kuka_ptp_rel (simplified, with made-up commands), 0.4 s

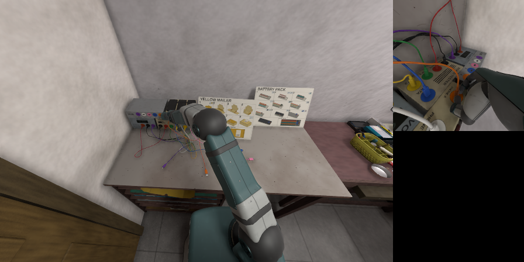R joints -32 49 81 -9 -76, 721 385 151, 83 -17 -53, 11 98 -14, 1, tips 18 37 105, 18 60 107, 6 45 62. Torso joints 626. Base. Camera 15 178 757, 68 3 -73, 4 -100 0

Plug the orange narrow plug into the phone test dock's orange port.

PTP_REL {A1 -0.23, A2 -0.09, A3 -0.10, A4 0.03, A5 0.08}
GRIP(0.0)
SET_thumb({thumb_x -1.6, thumb_y -17.1, thumb_z 9.9})
SET_index({index_x -4.4, index_y 20.8, index_z 11.5})
SET_base({forward 0.1, left 0.0, turn_left -0.11})
